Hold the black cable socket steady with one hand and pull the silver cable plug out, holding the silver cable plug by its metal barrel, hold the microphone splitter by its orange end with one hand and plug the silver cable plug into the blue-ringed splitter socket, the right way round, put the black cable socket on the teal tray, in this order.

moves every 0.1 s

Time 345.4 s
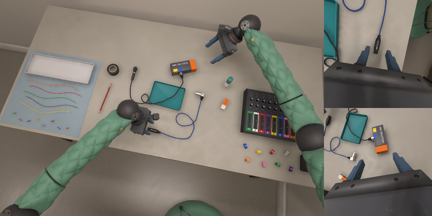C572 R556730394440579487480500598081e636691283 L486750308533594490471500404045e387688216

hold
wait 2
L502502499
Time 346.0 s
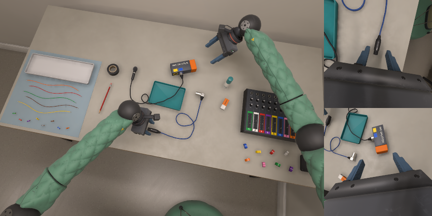C572 R556730395440579487480500598081e636691283 L486752308533594490472500404045e388688217

L507517499501497500500
L508520498
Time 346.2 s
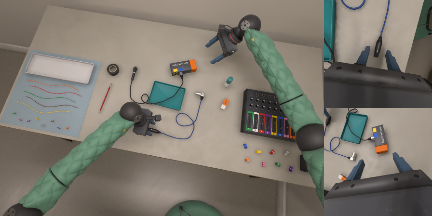C572 R556730395440579487480500598081e636691283 L488757308533594491474500403045e389690217

L508518497500499500500
L506512498
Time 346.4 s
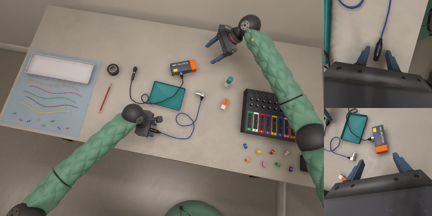C572 R556730395440579487480500598081e636691283 L489761308533594491474500403045e390692217

L503507498
L502503499
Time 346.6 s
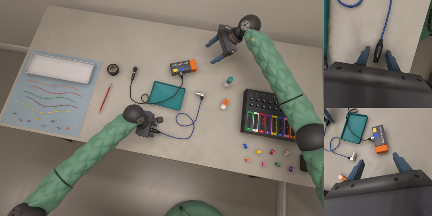C572 R556730395440579487480500598081e636691283 L489762308533594491474500403045e390693217

hold
L501498499
L501498499500500501460
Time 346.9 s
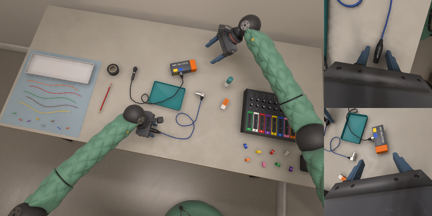C572 R556730395440579487480500598081e636691283 L490762308533594491474500403045e391693217

L501498499500500501460
L501499499500500500460
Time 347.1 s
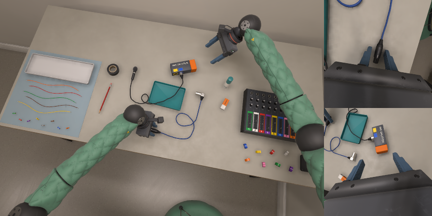C572 R556730395440579487480500598081e636691283 L490762308532594491474500403035e391693217

L500499499500500500476
L500498499
